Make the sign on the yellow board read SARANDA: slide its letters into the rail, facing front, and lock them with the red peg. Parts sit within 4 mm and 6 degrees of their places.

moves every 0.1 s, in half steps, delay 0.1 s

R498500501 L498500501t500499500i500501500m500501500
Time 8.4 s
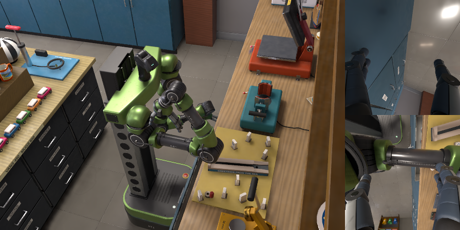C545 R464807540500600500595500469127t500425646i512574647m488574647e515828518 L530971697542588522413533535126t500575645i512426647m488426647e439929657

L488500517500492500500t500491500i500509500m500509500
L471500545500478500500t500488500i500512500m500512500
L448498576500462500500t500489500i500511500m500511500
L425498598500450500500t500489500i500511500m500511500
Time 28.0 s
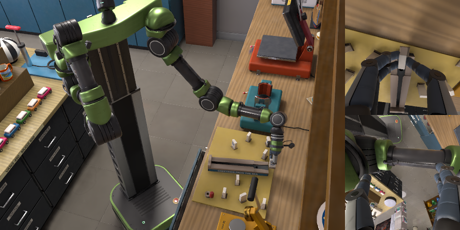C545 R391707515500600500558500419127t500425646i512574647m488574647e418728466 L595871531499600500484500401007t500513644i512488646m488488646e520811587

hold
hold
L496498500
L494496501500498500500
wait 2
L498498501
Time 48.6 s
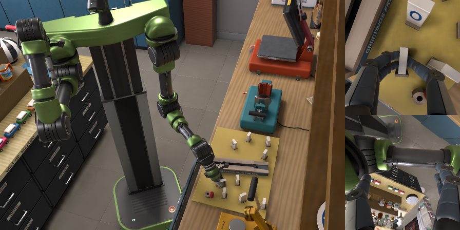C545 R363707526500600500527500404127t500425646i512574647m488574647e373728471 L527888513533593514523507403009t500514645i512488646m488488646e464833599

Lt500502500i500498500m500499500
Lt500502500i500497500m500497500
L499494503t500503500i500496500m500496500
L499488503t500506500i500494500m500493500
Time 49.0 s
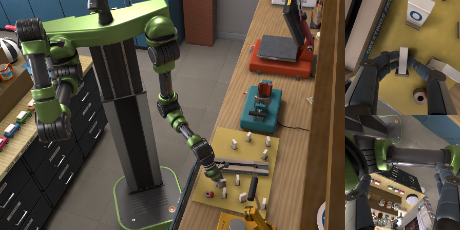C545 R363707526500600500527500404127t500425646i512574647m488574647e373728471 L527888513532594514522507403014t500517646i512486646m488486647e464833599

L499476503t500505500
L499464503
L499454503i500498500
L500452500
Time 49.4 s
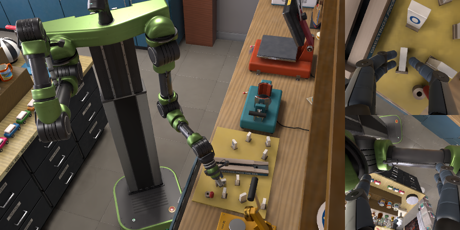C545 R363707526500600500527500404127t500425646i512574647m488574647e373728471 L527884514532594514522507403024t500522646i512480647m488480647e464833599

L500464500
hold
L499494503
hold
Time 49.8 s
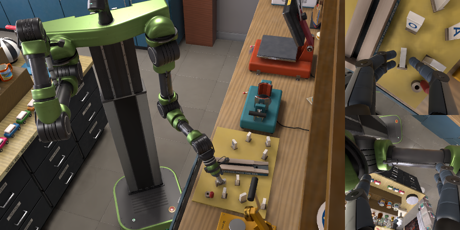C545 R363707526500600500527500404127t500425646i512574647m488574647e373728471 L527878513532594514522507403025t500522646i512480647m488480647e464833599

hold
L501488502499500503500t500504500i500496500m500496500
L504476503498500510500t500508500i500491500m500491500
L512470506493500526500m500492500
L519472507487498546500
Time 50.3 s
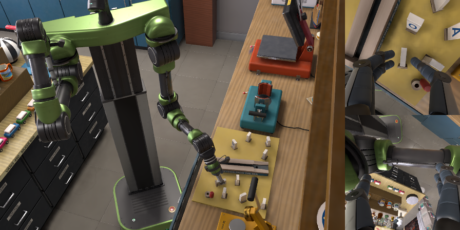C545 R363707526500600500527500404127t500425646i512574647m488574647e373728471 L527876513529595514521507403035t500527646i512475647m488475647e464833598

L527482509482498564500
L533490508478500578500
L538498510476500587500
L539502512474498593500
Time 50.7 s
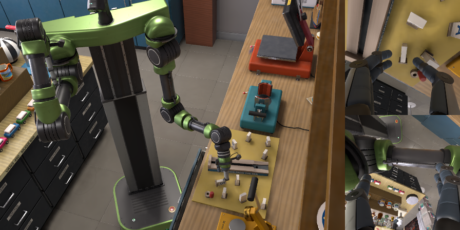C545 R363707526500600500527500404127t500425646i512574647m488574647e373728471 L531874514490599503520505402042t500530646i512471647m488471647e470833590

L539516512473496591500
L535528512475496586500
L524536508479496563500
L512536507487498542500
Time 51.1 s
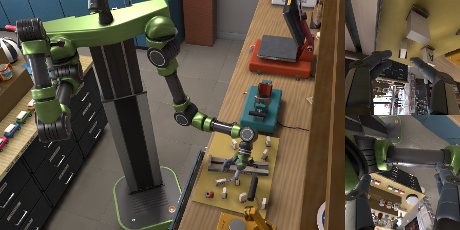C545 R363707526500600500527500404127t500425646i512574647m488574647e372728471 L536877516441580489520501402042t500530646i512471647m488471647e487830581

L504526505
L499512503
hold
hold
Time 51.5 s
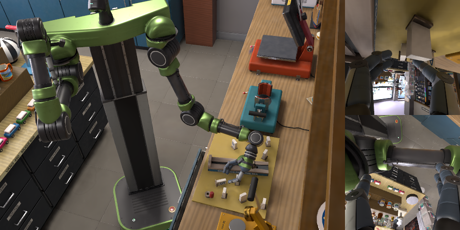C545 R363707526500600500527500404127t500425646i512574647m488574647e373728471 L537881516431571486520500402042t500530646i512471647m488471647e495828579

hold
hold
hold
L491506500500498500500t500494500i500505500m500505500
L483514497499496503500
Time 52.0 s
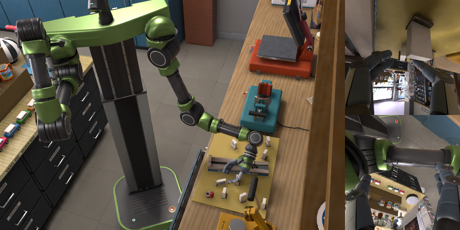C545 R363707526500600500527500404127t500425646i512574647m488574647e373728471 L537881516431571486520500402041t500530646i512471647m488471647e495828579

L473524495t500494500i500505500m500505500
L468530493t500494500i500505500m500505500
L469528495t500494500i500505500m500505500
L476522496t500494500i500505500m500505500
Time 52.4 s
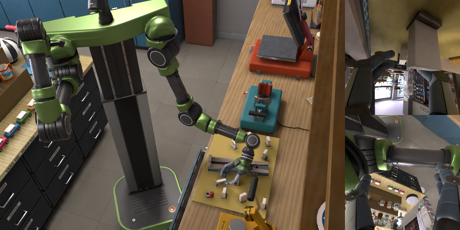C545 R363707526500600500527500404127t500425646i512574647m488574647e373728471 L533885515431570485522500402027t500522646i512477647m488477647e493829580

L484512499t500494500i500505500m500505500
L491506500t500494500i500505500m500505500
Lt500494500i500505500m500505500
Lt500494500i500505500m500505500
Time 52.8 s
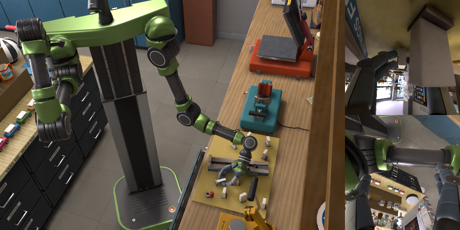C545 R363707526500600500527500404127t500425646i512574647m488574647e373728471 L530888514431570485522500402015t500515646i512482647m488483647e491829580

Lt500494500i500506500m500505500
Lt500496498i500503499m500503499
Lt500490495i500508497m500508497
Lt500484491i500512494m500512494
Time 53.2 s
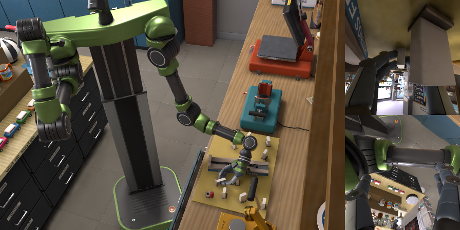C545 R363707526500600500527500404127t500425646i512574647m488574647e373728471 L530888515431570485522500402011t500512646i512484647m488485647e491829580

Lt500483491i500515494m500514494
L498498501t500487493i500512495m500512495
L498492501t500490495i500510496m500510496
L498482501t500490496
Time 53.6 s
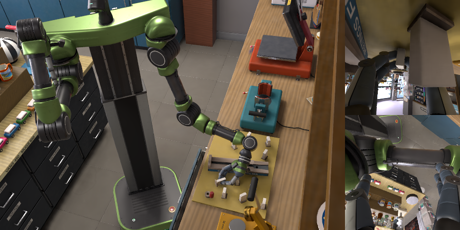C545 R363707526500600500527500404127t500425646i512574647m488574647e373728471 L530888514431570485522500402009t500510645i512484646m488485647e491829580

L499466503i500510497
L499454503
L499442503
L498440501
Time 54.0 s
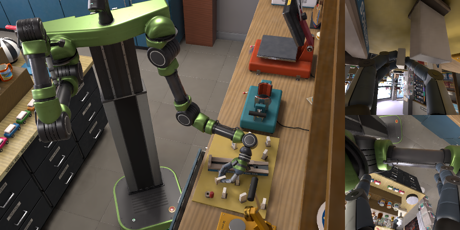C545 R363707526500600500527500404127t500425646i512574647m488574647e373728471 L530882514431570484522500402009t500511645i512485647m488486646e490829581

L498456501
hold
hold
hold
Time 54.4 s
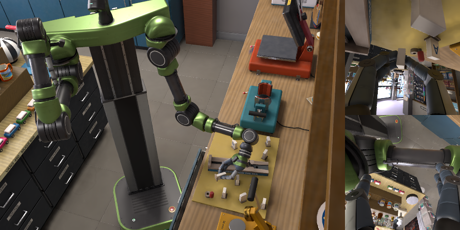C545 R363707526500600500527500404127t500425646i512574647m488574647e373728471 L530875514431570484522500402009t500511645i512485647m488486646e489830581

L498498501502502495500
L497496499503504488500
L493494499505508473500
L488494497507512459500
L485494496509516445500
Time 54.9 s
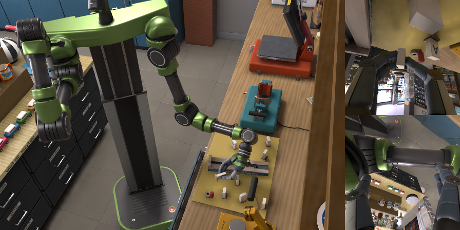C545 R363707526500600500527500404127t500425646i512574647m488574647e373728471 L530875514435575487520500402009t500511645i512485647m488486646e487830582

L482494495508520438500
L482494495506522435500
L482494495504522434500
L482496495501520433500
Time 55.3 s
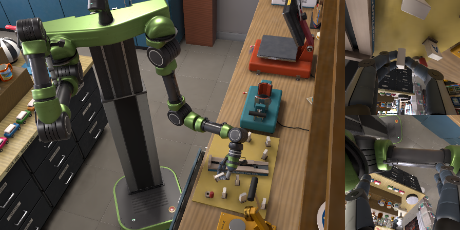C545 R363707526500600500527500404127t500425646i512574647m488574647e373728471 L528875513464593497509500400009t500511645i512485647m488486646e478832585

L481496498499520434500
L481498498496522433500
L481500498496522433500t500488495i500510496m500510496
L482500500494522432500t500489495
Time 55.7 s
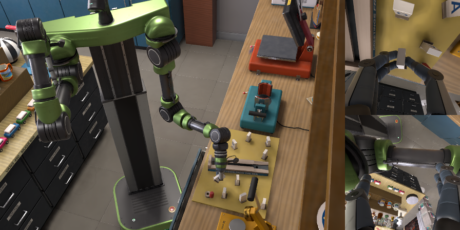C545 R363707526500600500527500404127t500425646i512574647m488574647e373728471 L526875513504600498496499400009t500511645i512485647m488486646e466833594

L482500500490522434500t500488495
L483502502488522435500t500487494i500511495m500512495
L483504502487522435500t500485493i500513495m500513495
L485510501486520438500t500484493
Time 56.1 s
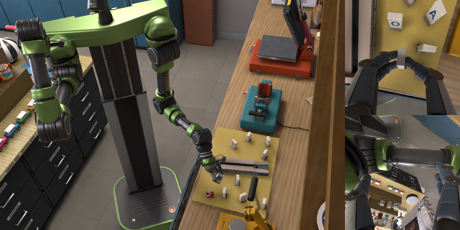C545 R363707526500600500527500404127t500425646i512574647m488574647e373728471 L524875512542590491482499402009t500511645i512485646m488486646e458831608

L487514502485520445500
L489520501487514460500
L494522501490510476500t500490496i500509497m500510497
L496528502
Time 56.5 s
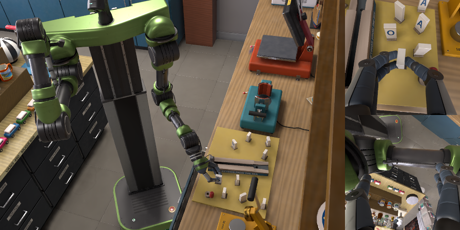C545 R363707526500600500527500404127t500425646i512574647m488574647e373728471 L522877512568570478470499405008t500511645i512485646m488486646e456828620

L499530503498502496500m500510496
L499526503499500498500
L498522501
L500516500
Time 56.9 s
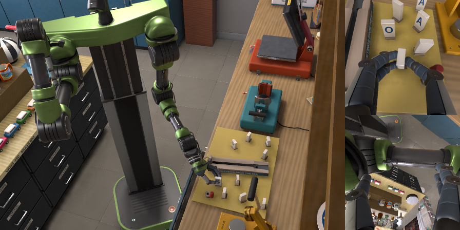C545 R363707526500600500527500404127t500425646i512574647m488574647e373728471 L522882512571566475468498405009t500511645i512485646m488486646e456828621

L501512502
hold
Lt500488495i500511496m500511496
Lt500486494i500512496m500512496
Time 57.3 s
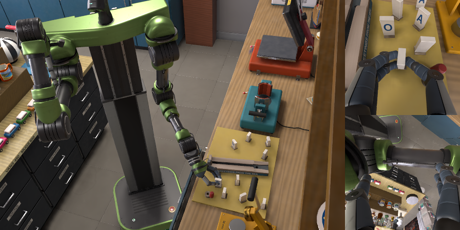C545 R363707526500600500527500404127t500425646i512574647m488574647e373728471 L522884511571566475468498405009t500511645i512485646m488486646e456828620

Lt500484493i500513495m500513495
hold
Lt500488495i500510496m500510496
L500502504t500496499i500503499m500504499
L500500504t500501500i500499500m500499500
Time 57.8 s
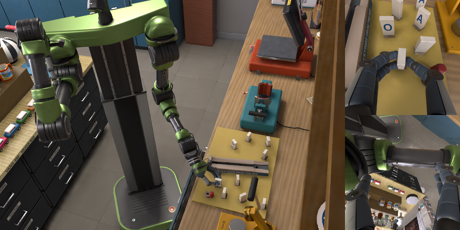C545 R363707526500600500527500404127t500425646i512574647m488574647e373728471 L522884511571566475468498405009t500511645i512485646m488486646e456828620

Lt500502500i500498500m500498500
Lt500503499i500497500m500496500
Lt500504500i500496500m500496500
L499498503t500514500i500488500m500488500
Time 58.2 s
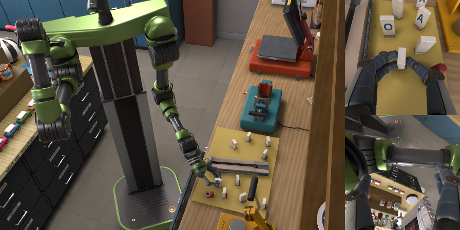C545 R363707526500600500527500404127t500425646i512574647m488574647e373728471 L522884511571566475468498405014t500514645i512483646m488484646e456828620

L495494503t500516500i500488500m500488500
L489488505
L482476509t500506500
L474464510
